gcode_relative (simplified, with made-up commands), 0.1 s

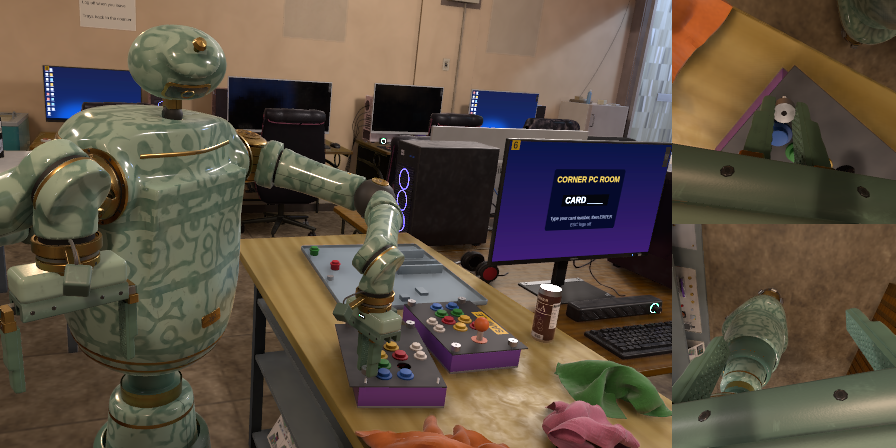R 274 -436 1110, 0 1 -100, -40 -92 -1, 110. L 462 52 922, 0 0 -100, -84 55 0, 18. Base. Camera 765 -868 1463, -37 89 -27, 91 41 7

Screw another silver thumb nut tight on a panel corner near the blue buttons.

T2 G91 G1 X0.3 Y0.2 Z-4.5 A0.0 B0.0 C0.0 S0.0
